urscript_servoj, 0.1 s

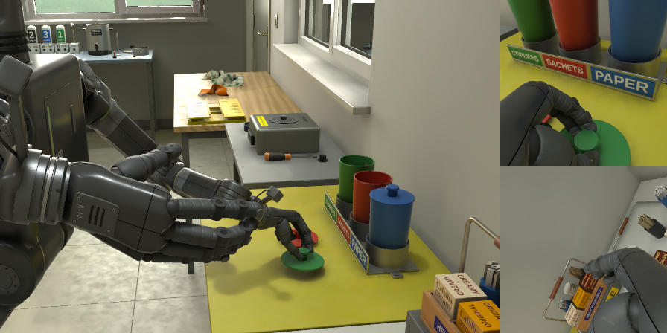R joints 1 54 56 115 -94 78 -90, 384 -469 460, 64 76 -8, 70 -63 -34, 96, tips 15 -12 123, 21 106 124, 4 106 125, -13 107 122, -28 104 102. L joints 34 24 -56 98 -11 -87 118, 536 142 47, 48 -19 -86, -55 -83 -12, 15, tips 14 -31 124, 24 -62 126, 6 -61 125, -10 -40 61, -21 -40 55. Torso joints 342. Base. Camera 433 -979 662, -2 94 -34, 100 1 0
servoj([0.0240, 0.9378, 0.9824, 2.0081, -1.6469, 1.3653, -1.5654]) # right
rq_move(0) # right
set_thumb([0.015, -0.012, 0.123]) # right
set_index([0.021, 0.106, 0.124]) # right
set_middle([0.004, 0.106, 0.125]) # right
set_ring([-0.013, 0.107, 0.122]) # right
set_little([-0.028, 0.104, 0.102]) # right
servoj([0.5886, 0.4195, -0.9826, 1.7087, -0.1883, -1.5151, 2.0613]) # left
rq_move(214) # left
set_thumb([0.014, -0.031, 0.124]) # left
set_index([0.024, -0.062, 0.126]) # left
set_middle([0.006, -0.061, 0.125]) # left
set_ring([-0.010, -0.040, 0.061]) # left
set_little([-0.021, -0.040, 0.055]) # left
set_torso([0.342])
set_base([0.000, 0.000, 0.0000])

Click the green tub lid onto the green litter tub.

servoj([0.6063, 0.4227, -0.9625, 1.7491, -0.1675, -1.5565, 2.0291]) # left
rq_move(255) # left
set_thumb([0.018, -0.056, 0.115]) # left
set_index([0.022, -0.046, 0.120]) # left
set_middle([0.005, -0.052, 0.121]) # left
set_ring([-0.010, -0.041, 0.058]) # left
set_little([-0.021, -0.040, 0.053]) # left
